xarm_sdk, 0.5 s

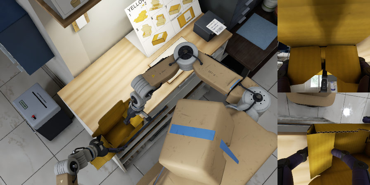R 392 -3 47, 10 22 -97, -3 98 21, 40, tips 0 -33 145, 0 23 143. L 388 115 21, 2 -79 -61, 100 3 0, 111, tips 0 64 146, 0 -64 148. Base. Camera -8 224 1347, 33 -24 -91, -69 -72 -6
right.set_servo_cartesian([392.2, -2.8, 46.5, 167.5, 6.1, -179.4])
right.set_gripper_position(272)
right.move_thumb(0.0, -33.4, 145.5)
right.move_index(0.0, 23.5, 143.2)
left.set_servo_cartesian([388.3, 114.5, 21.4, -179.7, 52.4, 91.8])
left.set_gripper_position(747)
left.move_thumb(0.0, 63.5, 146.3)
left.move_index(0.0, -63.8, 147.6)
base.move(0.0, 0.0, 0.0)

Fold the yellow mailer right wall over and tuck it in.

right.set_servo_cartesian([391.4, -1.1, 58.3, 153.4, 5.8, -180.0])
right.set_gripper_position(198)
right.move_thumb(0.0, -26.1, 144.8)
right.move_index(0.0, 14.6, 143.8)
left.set_servo_cartesian([388.8, 111.3, 22.7, -180.3, 51.9, 91.1])
left.set_gripper_position(644)
left.move_thumb(0.0, 61.0, 147.1)
left.move_index(0.0, -61.5, 148.4)
base.move(0.0, 0.1, 0.0)
